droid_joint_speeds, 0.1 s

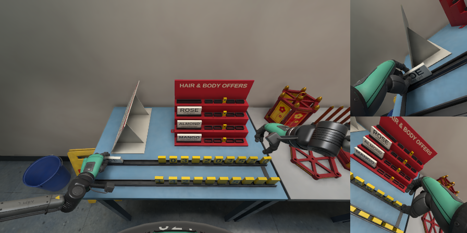R joints 45 94 -72 130 39 -42 61, 379 -329 206, 1 0 -100, 100 0 1, 35, tips 15 22 124, 23 72 125, 6 72 125, -10 40 66, -21 39 60. L joints 36 70 -99 106 -45 -53 129, 387 318 44, 44 5 -90, -90 -7 -44, 0, tips 19 -55 117, 22 -75 127, 6 -36 72, -10 -40 66, -22 -39 60. Torso joints 427. Base. Head 0 46. Camera 83 0 668, 69 0 -72, 0 -100 0

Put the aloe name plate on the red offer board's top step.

[0.00, 0.00, 0.00, 0.00, 0.00, 0.00, 0.00, 0.63, 0.000, 0.000, 0.000, 0.000, 0.000, 0.000, 0.000, 0.000, 0.000, 0.000, 0.000, 0.000, 0.000, 0.000, 0.000, 0.00, 0.00, 0.00, 0.00, 0.00, 0.00, 0.00, 1.00, 0.000, 0.000, 0.000, 0.000, 0.000, 0.000, 0.000, 0.000, 0.000, 0.000, 0.000, 0.000, 0.000, 0.000, 0.000, 0.000, 0.000, 0.000, 0.00, 0.00, 0.00]
